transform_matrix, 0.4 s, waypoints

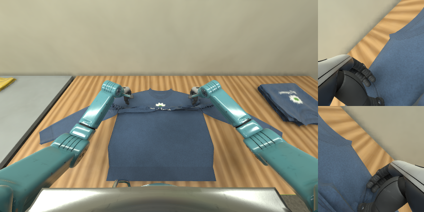R 609 -227 31, 0 0 -100, 100 -1 0, 36, tips 15 22 124, 21 72 125, 4 72 125. L 611 203 30, -1 -1 -100, -100 1 1, 36, tips 15 -21 124, 21 -73 126, 4 -72 125. Base. Head 0 52. Camera 139 0 569, 62 0 -79, 0 -100 0
right matrix: 0.009 1.000 -0.001 0.609 1.000 -0.009 0.001 -0.227 0.001 -0.001 -1.000 0.031; gripper: 0.036; thumb: 0.015 0.022 0.124; index: 0.021 0.072 0.125; middle: 0.004 0.072 0.125
left matrix: -0.009 -1.000 -0.007 0.611 -1.000 0.009 -0.006 0.203 0.006 0.007 -1.000 0.030; gripper: 0.036; thumb: 0.015 -0.021 0.124; index: 0.021 -0.073 0.126; middle: 0.004 -0.072 0.125
base: 0.000 0.000 0.000
head: -0.002 0.908

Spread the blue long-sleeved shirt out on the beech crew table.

right matrix: 0.009 1.000 0.001 0.654 1.000 -0.009 0.000 -0.232 0.000 0.001 -1.000 0.025; thumb: 0.015 0.021 0.124; middle: 0.004 0.073 0.125
left matrix: -0.008 -1.000 -0.004 0.657 -1.000 0.008 -0.006 0.204 0.006 0.004 -1.000 0.024; thumb: 0.014 -0.021 0.124; middle: 0.004 -0.073 0.125
